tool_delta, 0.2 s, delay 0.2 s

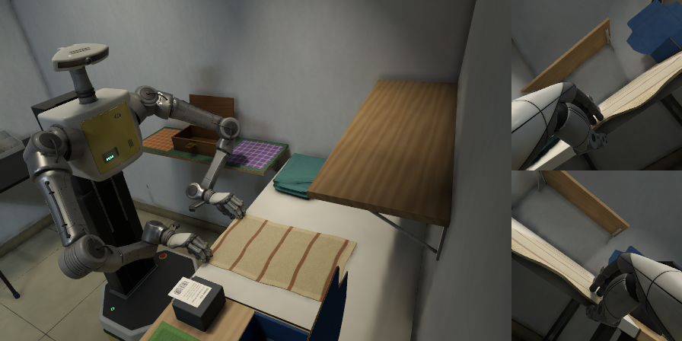R -276 900 895, 63 71 -33, 63 -71 -32, 23, tips 15 30 134, 25 69 136, 7 69 136, -11 69 131. L -163 902 1119, 63 71 -33, -63 71 33, 24, tips 15 -32 134, 25 -71 136, 7 -72 136, -11 -68 132. Base. Camera 904, -5 52 85, 100 10 0

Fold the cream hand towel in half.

R500499494500500500486t501505500i500492499m499490499r500492500 L500499495500500500486t501494500i500510499m500509499r500510500
